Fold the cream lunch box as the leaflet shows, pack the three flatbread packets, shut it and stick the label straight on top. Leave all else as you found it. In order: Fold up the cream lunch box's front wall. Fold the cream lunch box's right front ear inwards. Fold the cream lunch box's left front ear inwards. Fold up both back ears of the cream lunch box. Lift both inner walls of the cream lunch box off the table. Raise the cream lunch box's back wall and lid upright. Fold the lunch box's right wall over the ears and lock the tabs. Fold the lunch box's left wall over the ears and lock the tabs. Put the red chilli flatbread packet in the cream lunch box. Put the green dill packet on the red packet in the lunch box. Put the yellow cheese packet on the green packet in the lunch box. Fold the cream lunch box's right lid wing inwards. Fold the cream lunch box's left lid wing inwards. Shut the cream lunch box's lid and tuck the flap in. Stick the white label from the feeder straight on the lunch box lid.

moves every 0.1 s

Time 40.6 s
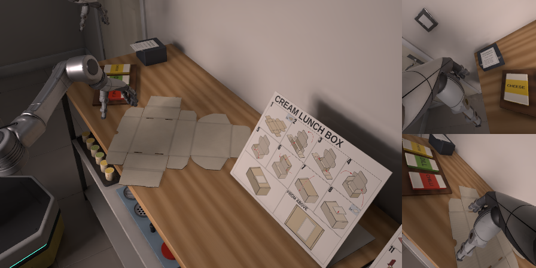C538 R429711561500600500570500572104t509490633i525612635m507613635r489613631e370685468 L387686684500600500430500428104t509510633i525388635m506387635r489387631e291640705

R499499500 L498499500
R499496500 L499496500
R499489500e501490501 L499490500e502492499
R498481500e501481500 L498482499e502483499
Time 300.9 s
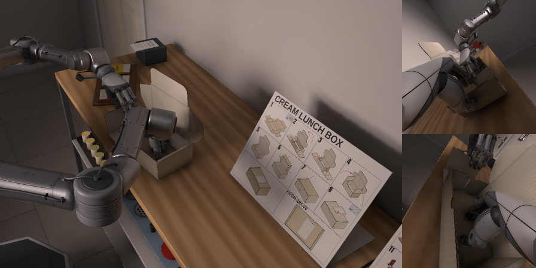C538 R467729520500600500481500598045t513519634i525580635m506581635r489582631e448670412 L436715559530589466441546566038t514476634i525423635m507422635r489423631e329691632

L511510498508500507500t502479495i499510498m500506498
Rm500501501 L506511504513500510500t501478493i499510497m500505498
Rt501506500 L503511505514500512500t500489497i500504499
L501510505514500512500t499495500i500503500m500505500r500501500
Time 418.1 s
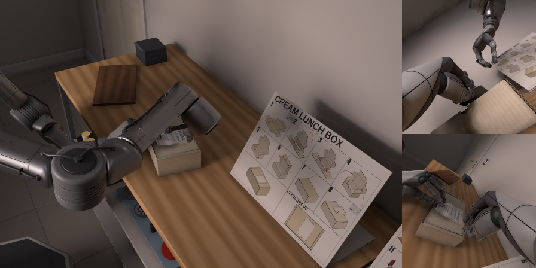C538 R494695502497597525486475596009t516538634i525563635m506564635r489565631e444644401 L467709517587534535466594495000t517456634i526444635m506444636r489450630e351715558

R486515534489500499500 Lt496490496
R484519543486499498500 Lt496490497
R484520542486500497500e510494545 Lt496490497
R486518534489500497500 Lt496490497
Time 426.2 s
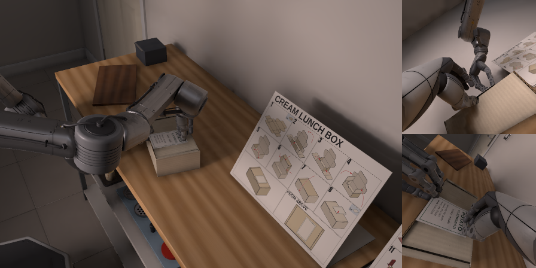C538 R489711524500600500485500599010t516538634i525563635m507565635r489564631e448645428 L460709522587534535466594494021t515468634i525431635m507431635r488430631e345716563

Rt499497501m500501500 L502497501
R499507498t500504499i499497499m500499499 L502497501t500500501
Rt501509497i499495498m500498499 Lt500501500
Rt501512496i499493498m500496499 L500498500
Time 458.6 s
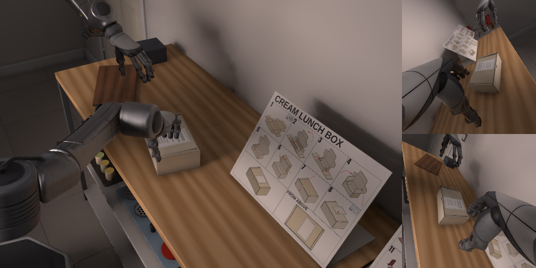C538 R477683475505599517528483595069t512508634i525593635m507594635r489594632e426624366 L445684570514598490421518558104t509510633i525387635m507387635r489387632e351596625

hold
hold
R498499499 L498499499
L498499499
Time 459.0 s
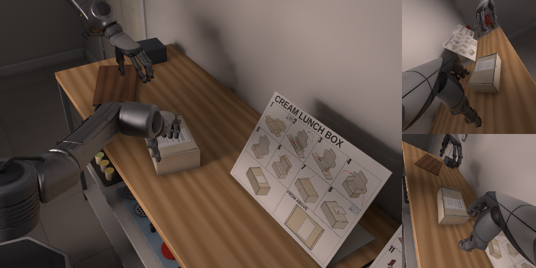C538 R477683474505599516528483595069t512508634i525593635m507594635r489594632e426624366 L445683569514598490421517559104t509511633i525387635m507387635r489387632e351596625

L499499499
hold
hold
hold
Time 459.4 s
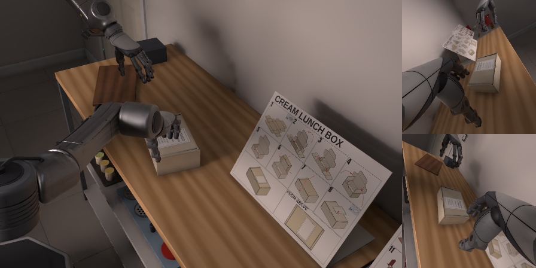C538 R477683474505599516528483595069t512508634i525593635m507594635r489594632e426624366 L445683569514598490421517559104t509511633i525387635m507387635r489387632e351596624

hold
hold
hold
hold
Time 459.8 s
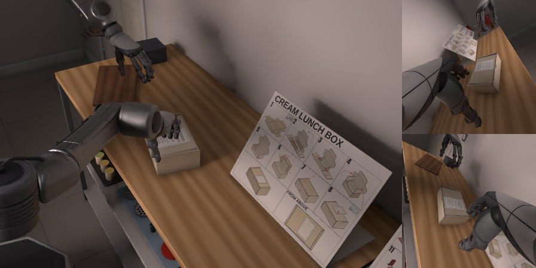C538 R477683474505599516528483595069t512508634i525593635m507594635r489594632e426624366 L445683569514598490421517559104t509511633i525387635m507387635r489387632e351596624

done
